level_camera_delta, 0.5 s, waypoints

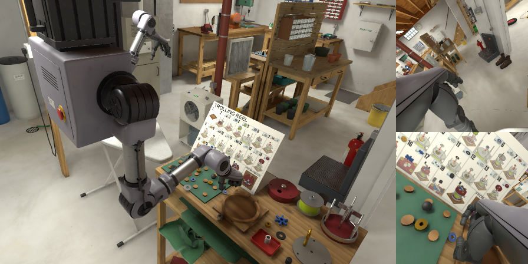R 184 775 855, 0 100 0, 76 0 65, 13, tips 16 27 109, 23 66 109, 5 43 75, -11 40 66, -27 38 60. L -180 390 1457, 0 100 0, -73 0 -68, 96, tips 15 12 123, 26 -105 124, 5 -106 125, -16 -106 122, -40 -102 103. Base. Camera 805, 4 51 86, 100 -7 0

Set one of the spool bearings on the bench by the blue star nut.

R497539502500505500501t500500500i500499500m500500500r500500500l500500500 L500500500t500500500 B500500500
